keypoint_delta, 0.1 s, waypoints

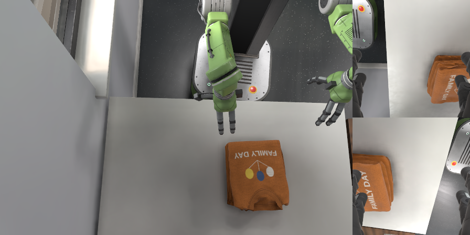R 161 1017 287, 15 98 -10, -5 10 99, 126, tips 18 -75 147, 18 74 147, -18 74 147, -18 -74 146. L 476 1009 312, -17 98 -11, 5 -10 -99, 126, tips 19 74 146, 18 -74 147, -18 -74 147, -18 74 147. Base. Camera 1203, 0 97 25, 100 0 0

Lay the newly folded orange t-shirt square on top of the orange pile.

R500501498500501501499499501t500500500i500500501m500500500r500501501 L500501498499500500500499500t500500500i500500500m500500500r500499500 B501500500
